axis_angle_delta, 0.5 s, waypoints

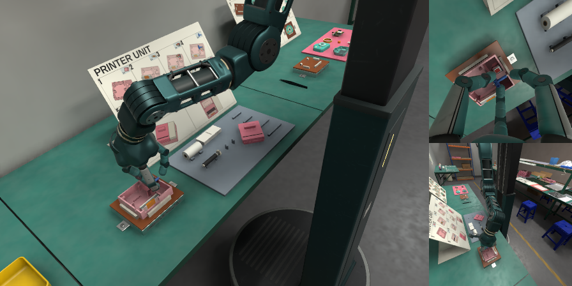R 232 385 69, -1 -18 -98, -87 -48 10, 27, tips 0 -19 153, 25 14 153, -16 9 153. Base. Camera -254 681 590, 54 -58 -62, -77 -64 -7

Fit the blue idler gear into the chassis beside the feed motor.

position: 0.0 0.0 -0.5; rotation: 0.10 0.73 -0.67 0.1; gripper: 1.2; thumb: 0.0 0.1 0.0; index: 0.1 0.0 0.0; middle: 0.1 0.0 -0.1
